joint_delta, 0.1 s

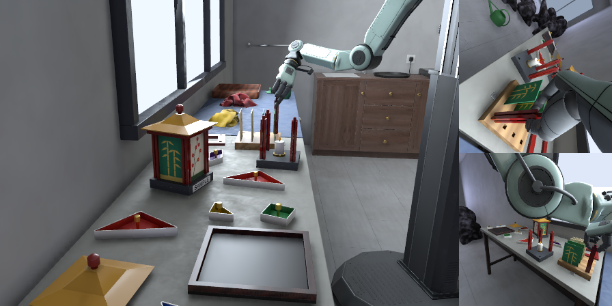R joints 57 23 75 45 -104 -132, 486 -350 175, 42 -11 -90, 25 97 0, 6, tips 19 36 148, 21 71 150, 8 53 86, -13 48 76. Torso joints 826. Base. Camera 943 1405 515, -13 -94 -30, -99 14 0

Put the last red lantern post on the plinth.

R501497533506478521494t501508498i501492498m500500496r500500497 B500500500
